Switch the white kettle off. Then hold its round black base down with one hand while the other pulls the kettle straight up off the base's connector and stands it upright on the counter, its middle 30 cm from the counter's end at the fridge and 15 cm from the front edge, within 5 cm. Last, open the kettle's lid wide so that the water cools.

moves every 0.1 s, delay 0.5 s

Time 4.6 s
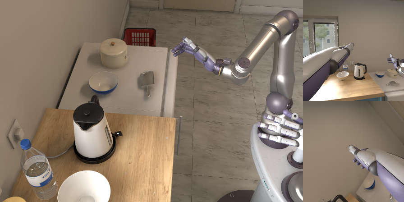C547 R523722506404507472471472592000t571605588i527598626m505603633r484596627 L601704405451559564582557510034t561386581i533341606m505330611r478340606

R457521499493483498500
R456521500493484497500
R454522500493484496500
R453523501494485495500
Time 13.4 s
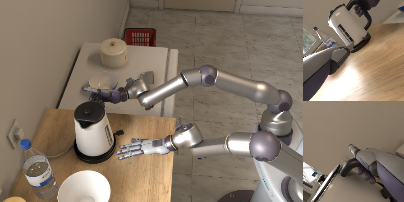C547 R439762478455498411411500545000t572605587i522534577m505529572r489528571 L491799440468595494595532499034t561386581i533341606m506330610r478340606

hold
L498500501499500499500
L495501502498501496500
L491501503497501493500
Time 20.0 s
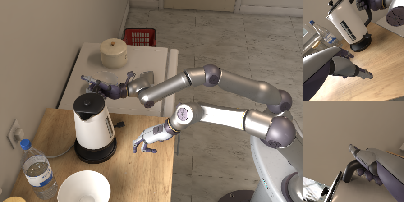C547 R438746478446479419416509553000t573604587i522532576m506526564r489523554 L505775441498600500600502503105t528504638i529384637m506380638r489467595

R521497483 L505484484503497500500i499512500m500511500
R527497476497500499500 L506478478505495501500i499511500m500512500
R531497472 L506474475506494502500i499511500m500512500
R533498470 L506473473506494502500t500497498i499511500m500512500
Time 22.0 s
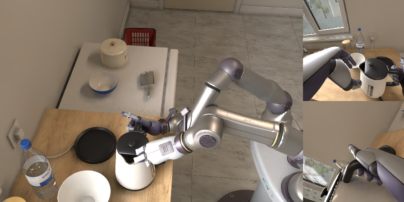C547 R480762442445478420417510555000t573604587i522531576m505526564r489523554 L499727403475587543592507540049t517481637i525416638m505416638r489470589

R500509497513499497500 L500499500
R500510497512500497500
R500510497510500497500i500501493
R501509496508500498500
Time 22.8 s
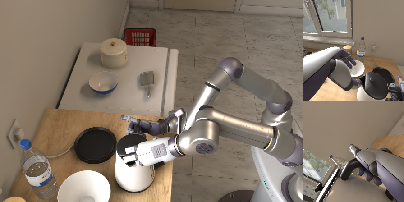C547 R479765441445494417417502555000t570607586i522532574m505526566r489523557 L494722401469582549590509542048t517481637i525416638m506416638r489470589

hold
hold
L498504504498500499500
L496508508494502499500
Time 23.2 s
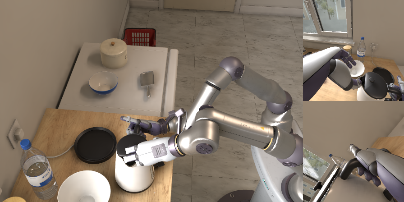C547 R479765441445495417416502555000t570607586i522532574m506527566r489522559 L494722401469582549590509542048t517481637i525416638m506416638r489470589

L493514515490504498500
L491518520486505497500
L489522525484505496500
L490522523484505496500
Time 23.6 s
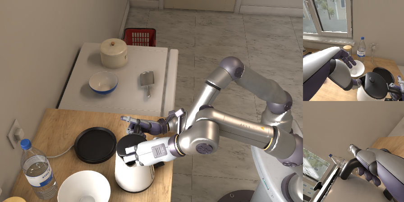C547 R479765441445495417416502555000t570607586i522532574m506527566r489522559 L494722401469582549590509542048t517481637i525416638m506416638r489470589

L491522522485506496500
L492521520487505497500
L494518516492503498500
L496515513496501499500t500497500i500502500m500502500
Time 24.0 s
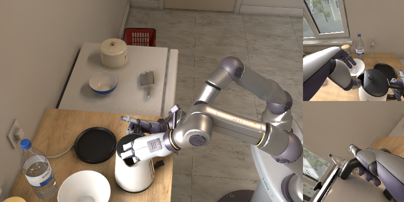C547 R479765441445495417416502555000t570607586i522532574m506527566r489522559 L491729408475590535593512535048t517481637i525416638m505416638r489470589

L497513510t500494500i500505500m500504500
L498512507m500504500
L499507504t500495500i500504500m500504500
L499504502t500496500i500504500m500504500
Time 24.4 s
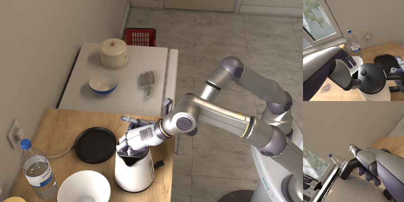C547 R479765441445495417416502555000t570607586i522532574m506527566r489522559 L488739417482597517596513526048t517481637i525416638m506416638r489470589

L499502501t500495500i500504500m500504500
Lt500495499i500504500m500504500
Lt500495499i500504500m500504500
Lt500495500i500504500m500504500
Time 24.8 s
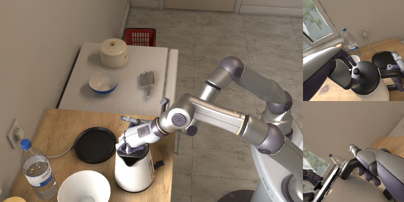C547 R479765441445495417416502555000t570607586i522532574m505527566r489522559 L487744421483597515596513525039t517476637i525421638m506420638r489470589

Li500504500m500504500
Li500499500m500504500
Lt499496500m500504500
Lt499496500m500504500
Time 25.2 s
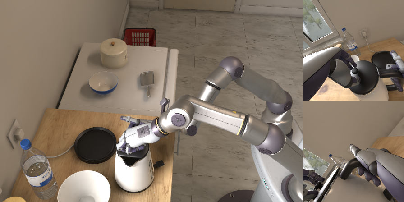C547 R479765441445495417416502555000t570607586i522532574m506527566r489522559 L487745421482597515596513525028t517470636i525426638m505426637r489470589

Lt500495500m500499500
Lt500495500m500499500
Lt500495500
Lt501494498i500504499m500504499r500500499
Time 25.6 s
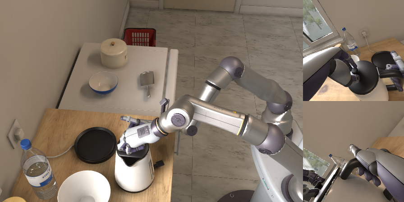C547 R479765441445495417416502555000t570607586i522532574m506527566r489522559 L487745421482597515596513525022t517466637i525426638m506431638r489470589

Lt502479492i499512497m500512495r500501496
L499500500499500501500t504466483i498520494m500519491r500502495
L500499500498500501500t505463480i498522492m500519490r500501495
L500496502495500501500t505466483i498521493m500517492r500501495
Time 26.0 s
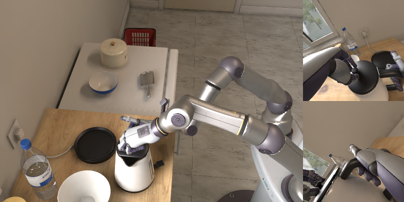C547 R479765441445495417416502555000t570607586i522532574m505527566r489522559 L487745421483597515596513525018t516462637i525425638m506430638r489470589

L500493503492500501500i498522492m500516491r500501495
L500490504490501502500t505465481i498523492m500517491r500501495
L500492505489501502500t505468483i498522492m500515492r500501495
L500491506487500503500t503474488i499518494m500511495r500501495
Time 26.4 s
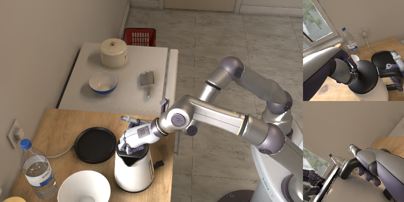C547 R479765441445495417416502555000t570607586i522532574m505527566r489522559 L487745421482597514596514525011t516458636i524427638m505434637r489471584

L500491506486500503500t503476489m500510495r500501495
L500491506487500502500r500500495
L500493505489500501500t504472487i498520494m500512494
L500495503493500501500t504473488i498519494r500499497
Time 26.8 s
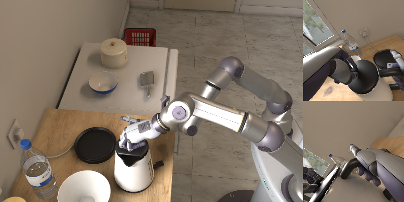C547 R479765441445495417417502555000t570607586i522532574m506527566r489522559 L487742422480598500596519522010t517457635i524426638m505436636r489472578

L500498501497500501500t504472487
L500499500t504468484i498522492m500513493
Lt505465481i498524491m500515492
L500499499500500500500
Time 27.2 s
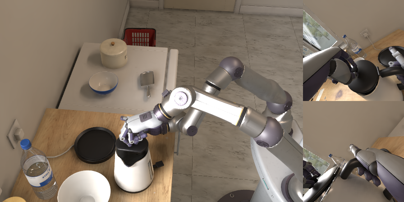C547 R479765441445495417417502555000t570607586i522532574m506527566r489522559 L487739424477596483595525518010t517458635i524427638m505436637r489473572

Lt505465482
hold
R501510498507500500500t501499501i500501496m500501494r500502493 Lt504469485i498520493m500512494
R501509498i500508520m500506523r500504522 Lt503476490i499516495m500509496
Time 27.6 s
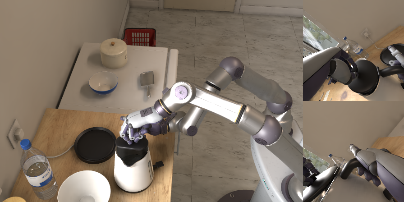C547 R479765441445496417417502555000t570607586i522532574m506527566r489522559 L487738425477595478595527516010t517458635i524427638m505436636r489472570

R500507499504500499500i502538546m500533555r499527553 Lt502483494i499513497m500505498
R500503499501500499500t500499502i504561548m500571562r495567563 Lt501490497i499509498m500502499
R500500499499500500500t499499502i504556530m500562541r495564544 L500500501t500497499i500506498m500498500
R500499500498500501500i503531508m500537513r496544516 L500499503498501501500t500499500i500505499
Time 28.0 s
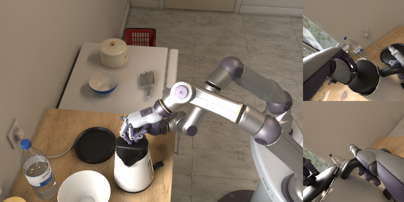C547 R479765441445496417417501555000t570607586i522532574m506527566r489522559 L487738424477595478595527516010t517457635i524427638m506436636r489472570

Rt499500501i501512501m500518502r499517502 L501498504496501501500t500499500i500505499m500499500r500500501
R500500500t499500501r499509500 L501497506494501501500t500497499i499508498m500501500r500499502
L501496508492502502500t500494498i499510497m500503499r500500501
Rt499500500 L501495509490502502500t501493498i499511497
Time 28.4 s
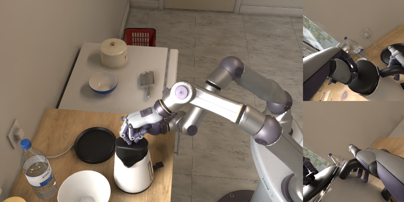C547 R479766441445497416416501555000t572605587i525577623m505573628r487563621 L487738424477595478595527516012t517458636i525426638m506435637r489472570

R501500502 L502495510489502502500r500500499
R502500505 L502494512488503503500t501491497i499511497m500503498r500500499
R504500510t501500500 L502494513486503503500t501492497
R506501518 L502495514485503503500m500503499
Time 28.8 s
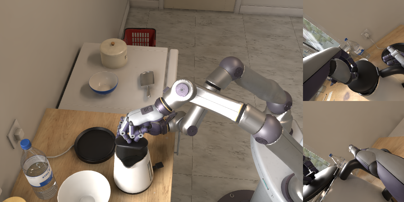C547 R479765441445496417416501555000t571605588i527598626m506602634r484595627 L487736426474592470594531512013t516458636i525425638m506434637r489472572

R509500526 L502495516484503503500t501490497i499511497
R512500534t500500499 L502496516484504503500t502488496i499512497m500503499
R514500539 L503497517484504503500
R517500544 L503499517484504502500t502488496i499511497
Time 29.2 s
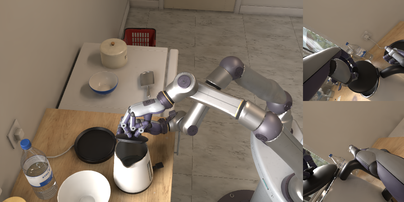C547 R480765443445496417416501555000t570605588i527598626m505602634r484596627 L488733430470584455593536503013t516459636i525425638m506435637r489472571

R520500547 L502500517484504502500t501489497i499510498m500501500
R521500548 L502502516485503502500t501490497
R520500547 L502503515487503501500t501490497i499508498m500499500
R517501540 L501502511490503500500t501492498i499507498
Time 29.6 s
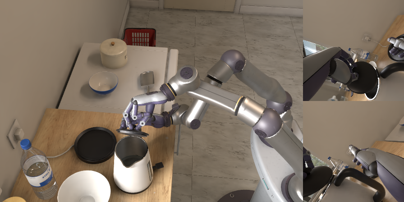C547 R485765455445496417417501555000t571605588i527598626m506602634r484596627 L489731435464571440592538491012t516460636i524426638m505435637r489472571

R512501529 L500502506494502500500t500495499i500504499
R507500517 L500501504497501500500t500499500i500501500
R503500506 Lt499501500i500499500
R500500502 Lt499502500i500499500m500499500
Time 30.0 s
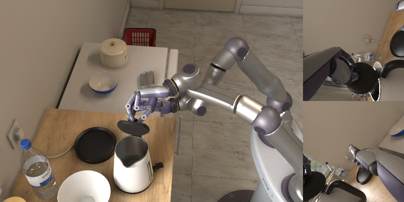C547 R493765475445496417417501555000t571605588i527598626m506602634r484596627 L490731442460554426590537478012t516460636i524427638m506436637r489472571

Lt499502500i500498500m500498500
R500500500 L500501500500500500500t500503500i500498500m500497500
Lt500509499i501494499m500492500r500500505
Lt500514500i501490500m500485500r500499510
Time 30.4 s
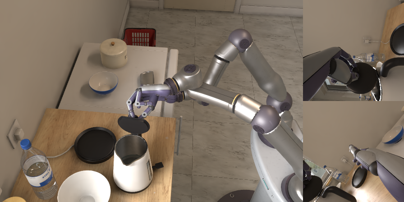C547 R498765486445496417417501555000t571605587i527598626m506602634r484596627 L490731444458548423590536473015t517461637i525425638m505435637r489472571

Li501493500m500486500r500499512
L500500500i500498500m500493500r500498510
R499501500 L500500499i500503500m500500501r500498507
Li500504500r500499505
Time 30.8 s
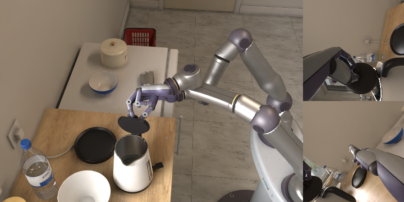C547 R498765486445496417417501555000t571605587i527598626m506602634r484596627 L490731444458548423589536473021t516464637i525423638m506431637r489472571

Lm500501500
hold
hold
hold
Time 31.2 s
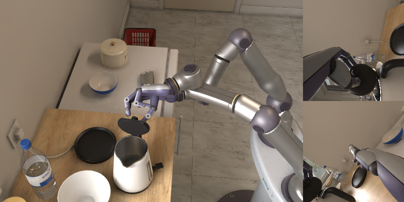C547 R498765486445496417417501555000t571605587i527598626m505602634r484596627 L490731444458548423590536473044t516477637i525416638m506417637r489470584

hold
hold
L500499501
L501498503
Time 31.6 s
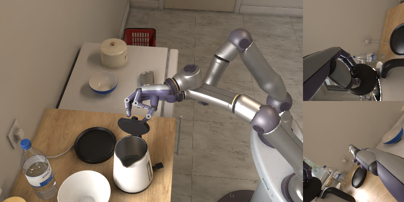C547 R498766486445496417416501555000t571605587i527598626m505602634r484596627 L490731444458548423590536473042t516477637i525419638m506419638r489470588

L503497505
L506495509
L509492512501500500500
L516488512504500499500
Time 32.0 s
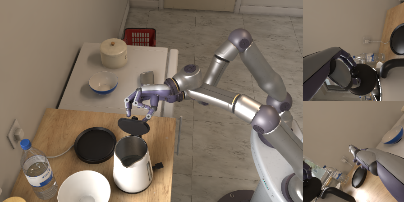C547 R498766486445496417417501555000t571605587i527598626m505602634r484596627 L490731444458548423590536473042t516477637i525419638m506419638r489470588

L523485507507499499500
L532483502511498498500
L537483497514498497500
L541481495515497497500
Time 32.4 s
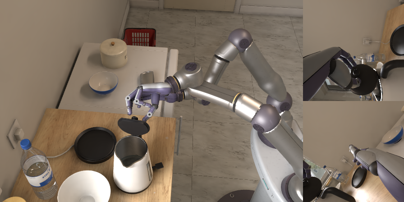C547 R498766486445496417417501555000t571605587i527598626m506602634r484596627 L492729447458548423590536473042t516477637i525419638m505419638r489470588

L539483495515497497500
L530486497512498497500
L521490497509499498500
L511496499
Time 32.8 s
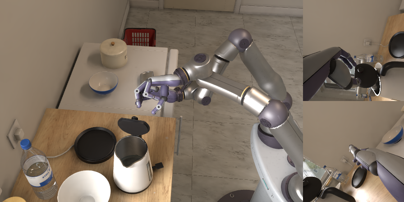C547 R498766486445496417416501555000t571605587i527598626m505602634r484596627 L505722449461561431591537481042t516477637i525419638m506419638r489470588

hold
L499500500500499499500
hold
L500500500500500500500
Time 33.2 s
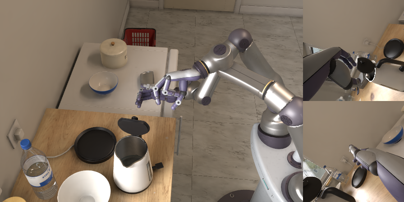C547 R498766486445496417416501555000t571605587i527598626m506602634r484596627 L518717448464573441592536489042t516477637i525419638m505419638r489470588

hold
hold
hold
hold
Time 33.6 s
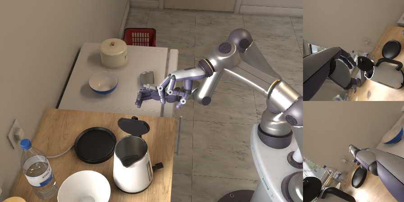C547 R498766486445496417417501555000t571605587i527598626m505602634r484596627 L520716448466575443593536491042t516477637i525419638m505419638r489470588

L499500501
hold
hold
hold
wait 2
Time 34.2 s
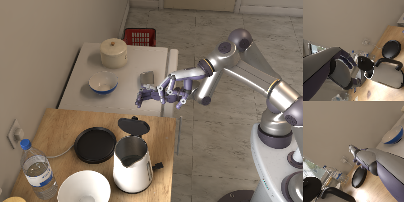C547 R498766486445496417417501555000t571605587i527598626m506602634r484596627 L520717448465574443593536491042t516477637i525419638m506419638r489470588

hold
hold
hold
hold
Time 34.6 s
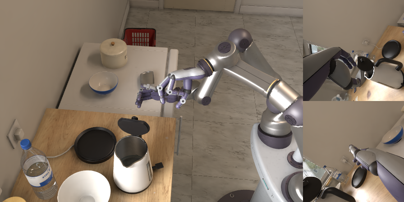C547 R498766486445496417417501555000t571605587i527598626m505602634r484596627 L520717448465574443593536491042t516477637i525419638m506419638r489470588

hold
hold
hold
hold
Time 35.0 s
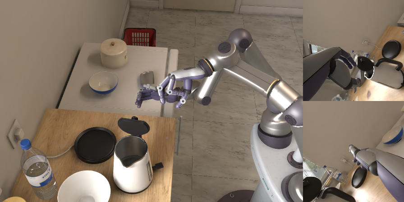C547 R498766486445496417417501555000t571605587i527598626m505602634r484596627 L520716448465574443593536491042t516477637i525419638m505419638r489470588

done
